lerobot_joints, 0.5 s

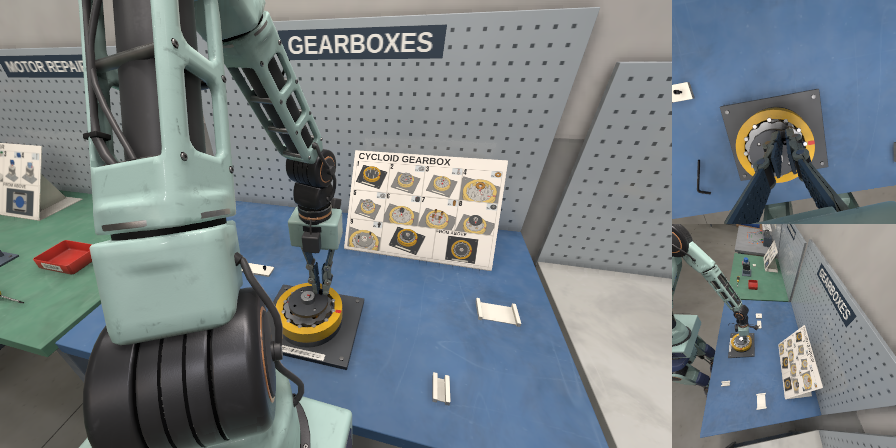R joints -29 27 -25 129 24 28 -21, 396 41 100, 0 0 -100, 11 -99 0, 9. Torso joints 442. Base. Camera -72 -148 584, 80 25 -54, 28 -96 -3
{"j1.pos": -28.7, "j2.pos": 27.1, "j3.pos": -25.1, "j4.pos": 128.8, "j5.pos": 23.8, "j6.pos": 28.4, "j7.pos": -21.5, "grip.pos": 6, "t1.pos": 442.0, "forward.pos": 0.0, "left.pos": 0.0, "turn_left.pos": 0.0}

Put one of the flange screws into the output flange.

{"j1.pos": -39.3, "j2.pos": 30.5, "j3.pos": -38.7, "j4.pos": 129.4, "j5.pos": 37.7, "j6.pos": 31.5, "j7.pos": 26.6, "grip.pos": 0, "t1.pos": 441.9, "forward.pos": 0.0, "left.pos": 0.0, "turn_left.pos": 0.0}
